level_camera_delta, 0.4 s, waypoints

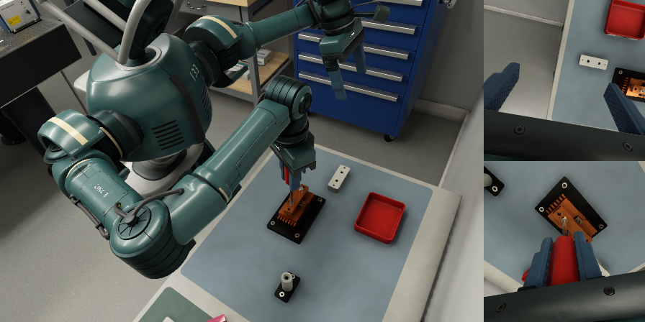R 30 542 438, -1 100 -1, -41 1 91, 24. L 191 460 646, 26 95 -19, -58 0 -81, 102. Base. Camera 704, -10 73 68, 99 13 0

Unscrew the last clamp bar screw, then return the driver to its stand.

R500495502500586499476 L500500501
